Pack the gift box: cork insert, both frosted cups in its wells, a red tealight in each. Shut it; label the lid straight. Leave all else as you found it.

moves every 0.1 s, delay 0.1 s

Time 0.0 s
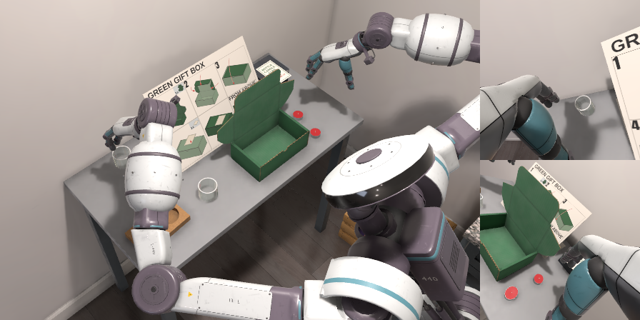C552 R579808571501600500407501537119t521486652i530630654m506630655e709749523 L424811498500600500593500463119t522514652i530370654m506370654e457801382

hold
R500499500 L500498500
R500495500e500493499 L500494500e502503504
R500490500e500486499 L500489500e505503506
R501485500e501480499 L500484500e506499507
R501482499e501478500 L501481500e507494507
R500478500e501476500 L501477500500500501500e507490507
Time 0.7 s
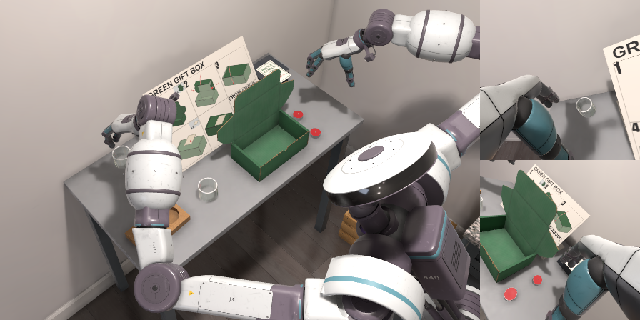C552 R579804571501600500407501537119t521486652i530630654m506630655e709744522 L424807498500600500593500463119t522514652i530370654m506370654e458801384

R500473500e501477500 L500473500e506487508
R500475500e501479501 L500475500e506486507
R500477500500500501500e502480501 L500477500e506485506
R500477500e502479502 L500477500e505483504
R500476500e501478502 L500476500e505481504
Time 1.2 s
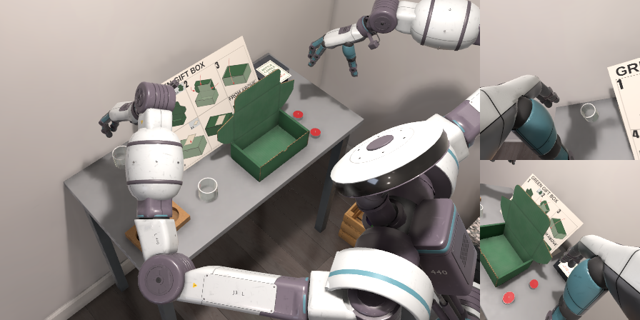C552 R579792571500600500407500537119t521486652i530630654m506630655e710733523 L424795498499600500593501463119t522514652i530370654m506370654e461795387

R500477500e501478502 L500476500e505481504
R500477500e501478502 L500476500e505482504
R500476500e501478502 L500476500e505481504
R500475500e501478502 L500475500e505480503
R500477500e501479502 L500477500e505480503
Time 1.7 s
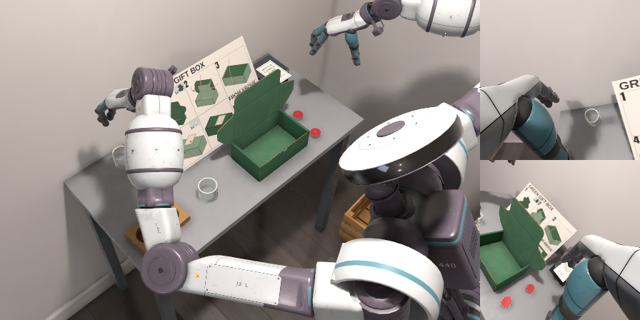C552 R579778571500600500407500537119t521486652i530630654m506630655e711720524 L424781498499600500593501463119t522514652i530370654m506370654e464783389

R500479500e501479502 L500478500e505481502
R500478500e501480502 L500477500e505481503
R500479500e502481502 L500478500500500501500e505481502
R500478500e502481503 L500478501e505481502
R500478500e502480503 L500477500e506480502
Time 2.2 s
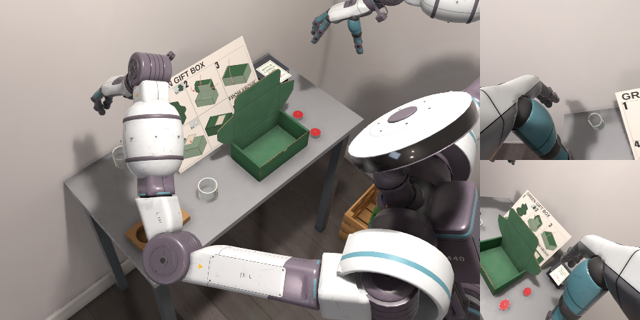C552 R579767571500600500407500537119t521486652i530630654m506630655e711709525 L424769498499600500593501463119t522514652i530370654m506370654e467773391

R500476500e503479502 L500476500e506479503
R500478500e503480503 L500477500e506480502
R500480500501500501500e503481503 L500480500e507480501
R500479500e503480504 L501478500e508479501
R501478500e503479505 L501476500e509477501
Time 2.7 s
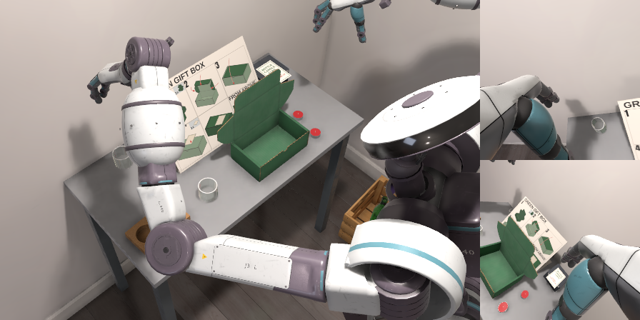C552 R579756571499600500407499537119t521486652i530630654m506630655e712699527 L424758498499600500593501463119t522514652i530370654m506370654e470763392

R501476500e502478506 L501475500e510476502
R500477500e502478507 L500478500e511477501
R500477500e502478507 L500478500e512477501
R500479500e502479508 L499480500e513478502
R500481500e502480509 L499483500e515480502
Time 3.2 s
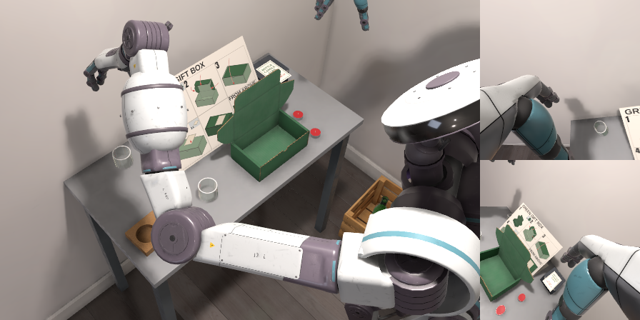C552 R579745571499600500407499537119t521486652i530630654m506630655e714688530 L424746498499600500593501463119t522514652i530370654m506370654e476751393

R499486500500500499500e501482511 L500489500e517482501
R499492500e500485510 L500495501e515489502
R499498501499500499500e498490506 L499502501500500499500e510499503
R499502501 L498508500e505506504
hold
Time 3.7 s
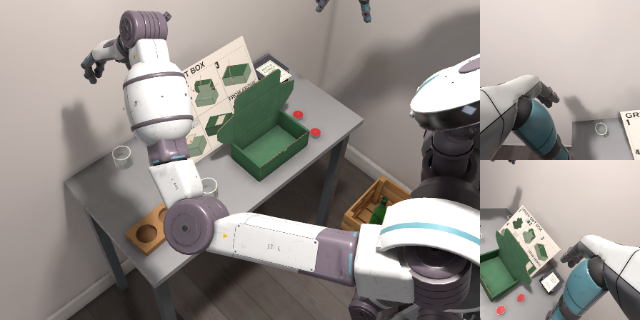C552 R579740571500600500407501537119t521486652i530630654m506630655e714682534 L424742498499600500593501463119t522514652i530370654m506370654e482746394

R499497499
hold
hold
hold
L500498501 B500500493
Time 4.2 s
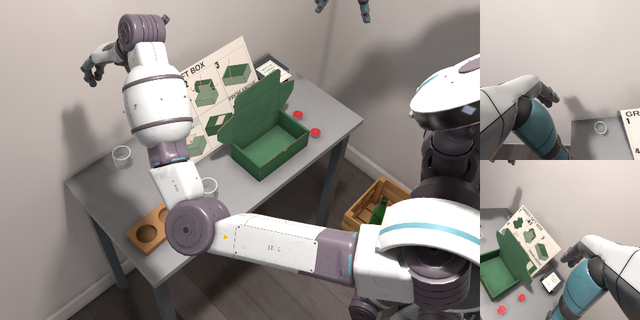C552 R579740571501600499407501537119t521486652i530630654m506630655e713682534 L424744498500600500593500463119t522514652i530370654m506370654e482747394

B500500479
B500500461
B500500446
B500500434
R502499500500500500500 B499500427
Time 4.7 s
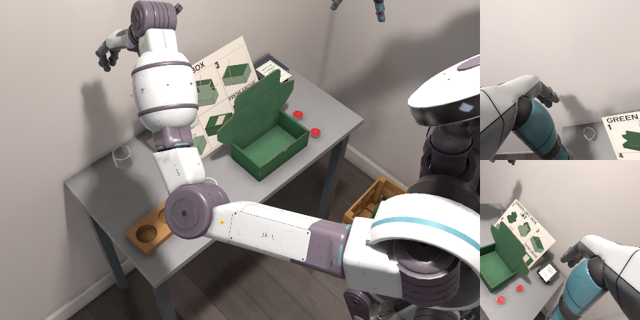C552 R598740575501600499412501548119t521486652i530630654m506630655e731682519 L436744520500600500588500452119t522514652i530370654m506370654e482747414

B499500425
B500500427
B500500433
R499500500 B500500442
B500500456
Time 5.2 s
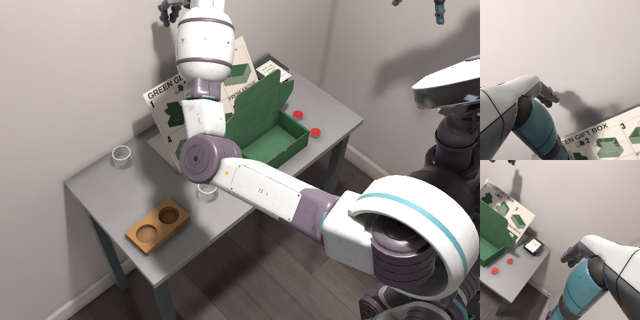C552 R638740574500600499425501567119t521486652i530630654m506630655e752682494 L468743558500600500575500433119t522514652i530370654m506370654e487747441

B500500473
R499499500
hold
hold
hold
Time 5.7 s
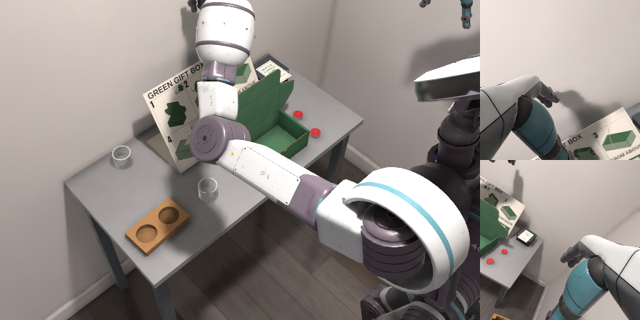C552 R654740572500600499431501573119t521486652i530630654m506630655e760682481 L482743571499600500569500427119t522514652i530370654m506370654e491747452

hold
hold
R492512498500499500500t500502501i500498501m500498500 L497510488500504500500t500498501i500502501m500502500e488507484
R480524495500498500500t500505501i500494501m500494500 L491522475500508501500t500495501i500506501m500506500e479518469
R467539492500496500500t500509501i500491501m500491500 L483536460500513501500t500492501i500509501m500509500
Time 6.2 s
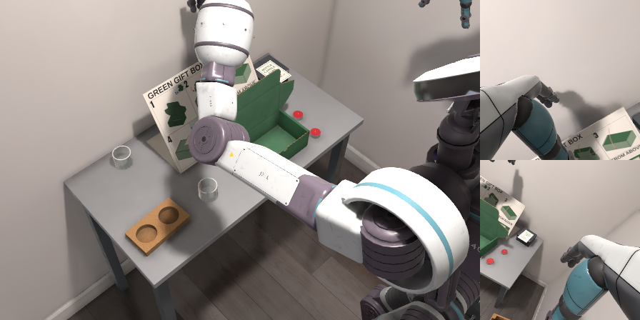C552 R653741572500600499431501573119t521487652i530629654m506630654e760682482 L483744570499600500567500426119t522513652i530371654m506370654e490748451

R460545491501496500500t500510501i500490500m500489500 L481541452500517500500t500490501i500510500m500511500
R457551490501496500500t500511500i500491500m500489500 L480545447500519500500t499489500i500509500m500511500
R458552490501495501500t500511500i500490500m500489500 L482545446499519501500t499489500i500510500m500511500
R459552490501495501500t500511500i500490500m500489500e484529543 L482545446499520501500t500489500i500510500m500511500
R459553490501495501500t500511500i500489500m500489500 L483545446499520501500t500489500i500511500m500511500
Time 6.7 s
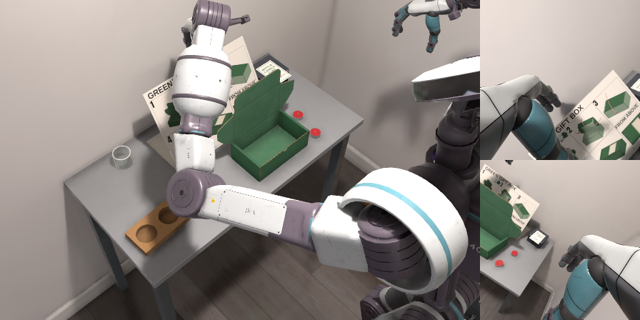C552 R634764568500600499426501568091t522502653i530614655m506614654e754688499 L473764547497600501544502410092t521498653i530386655m506386654e478766423

R458553490500496500500t500510500i500490500m500490500 L481546446500520500500t500489500i500511500m500511500
R458552490500495500500t500503500i500499500m500499500 L481546447500520500500t500498500i500501500m500501500e491519431
R457553490501495501500t500498500i500500499m500499500 L480546446499521500500t500494500i500503500m500502500
R458552490501495501500t500501500i500498500m500498500 L481546446499521501500t500501500i500502500m500502500
R459553490501496501500t500501500i500499500m500499500 L482546446500521501500t500497500i500504500m500504500
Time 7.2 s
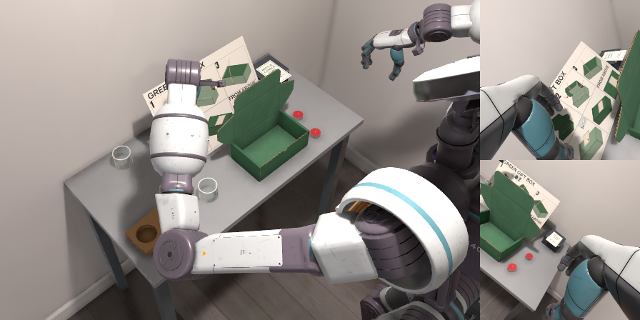C552 R610794562499600500420499560072t522512653i530604654m506604654e740712525 L463789518494600502507502400068t521486653i530398655m506397654e472779383

R459553491501496500500t500507500i500496501m500498500 L482546446500520500500t500497500m500502500
R458553491501495500500t500501500i500499500 L481546446499520500500t501490499i500505499m500503499
R457553491501495500500t500501500 L480547446499520501500t500499500i500501500m500501500
R458553491501495501500t500506499i500496499m500497499 L480546447500520501500
R459554490501496501500t500501500i500499500m500499500e462550516 L481546447500520501500
